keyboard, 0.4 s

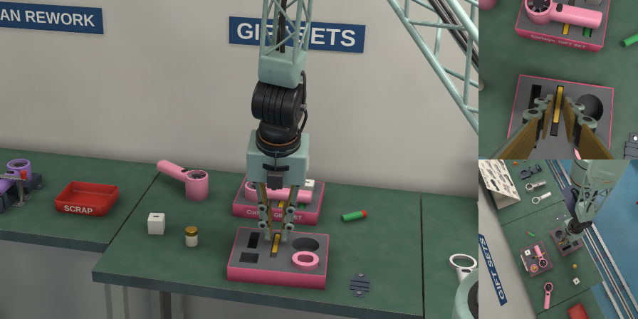R 90 820 1357, 3 97 23, 99 1 -14, 22. Base. Camera 890, 0 43 90, 100 -1 0

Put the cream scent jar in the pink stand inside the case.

> a35 r35 w9 i3 q15 j2 z4
